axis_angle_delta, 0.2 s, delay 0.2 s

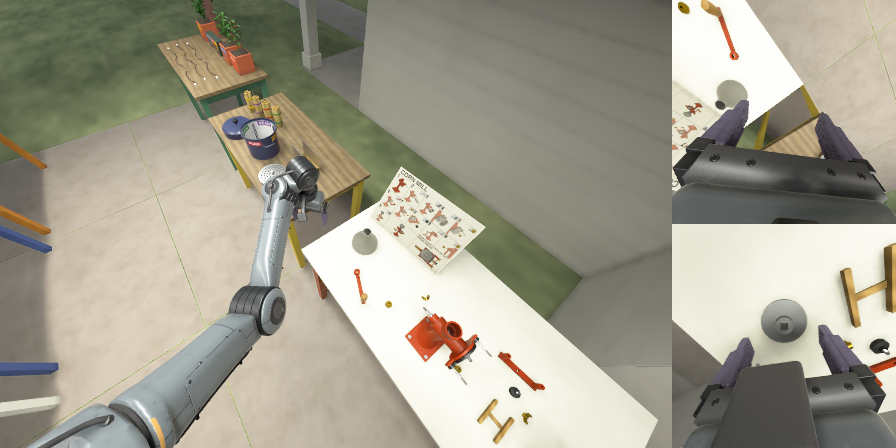R 79 -642 71, 0 1 -100, 85 53 1, 94. L 620 193 355, 0 0 -100, 0 100 0, 94. Base. Camera 227 15 990, 52 12 -85, 22 -98 0

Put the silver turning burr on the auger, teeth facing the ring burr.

right position: 0.0 0.2 -2.8; rotation: 0.01 0.01 1.00 3.0; gripper: 5.6
left position: 0.0 0.0 0.0
base: 0.0 0.0 0.0
